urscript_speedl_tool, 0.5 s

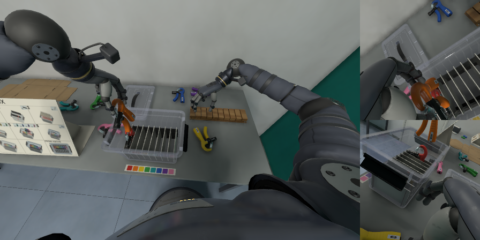R 111 440 389, -12 94 -33, -98 -16 -10, 64, tips 15 7 124, 24 86 125, 6 86 125, -10 40 66, -22 39 59. L -211 298 279, 2 96 -27, -5 -27 -96, 51, tips 15 -13 124, 24 -78 125, 6 -80 126, -10 -43 56, -22 -42 51. Base. Camera 620, 0 81 59, 100 0 0

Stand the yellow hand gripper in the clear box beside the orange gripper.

speedl(in_tool([0.057, -0.046, 0.180, 0.33, -0.28, -0.25]), a=5) # right
rq_move(86) # right
set_thumb([0.000, 0.000, 0.000]) # right
set_index([0.000, 0.000, 0.000]) # right
set_middle([0.000, 0.000, 0.000]) # right
set_ring([0.000, 0.000, 0.000]) # right
set_little([0.000, 0.000, 0.000]) # right
speedl(in_tool([-0.006, -0.042, 0.150, -0.01, -0.03, 0.03]), a=5) # left
rq_move(160) # left
set_thumb([0.000, 0.000, 0.000]) # left
set_index([0.000, 0.000, 0.000]) # left
set_middle([0.000, 0.000, 0.000]) # left
set_ring([0.000, 0.000, 0.000]) # left
set_little([0.000, 0.000, 0.000]) # left
set_base([0.000, 0.000, 0.000])
